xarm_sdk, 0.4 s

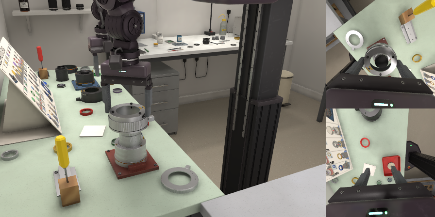R 386 -199 181, 0 0 -100, -100 1 0, 62. L 418 128 175, 0 0 -100, 81 -58 0, 93. Base. Camera 611 774 471, -38 -84 -40, -91 41 1
right.set_servo_cartesian([386.2, -199.3, 181.1, -179.7, -0.1, -90.4])
right.set_gripper_position(481)
left.set_servo_cartesian([417.5, 127.9, 174.9, -180.0, 0.1, 54.5])
left.set_gripper_position(722)
base.move(0.0, 0.0, 0.0)

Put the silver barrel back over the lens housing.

right.set_servo_cartesian([386.3, -199.2, 181.4, -179.7, -0.2, -90.5])
left.set_servo_cartesian([406.3, 101.8, 148.1, -180.0, 0.3, 54.5])
left.set_gripper_position(603)
base.move(-0.2, -0.1, 0.0)
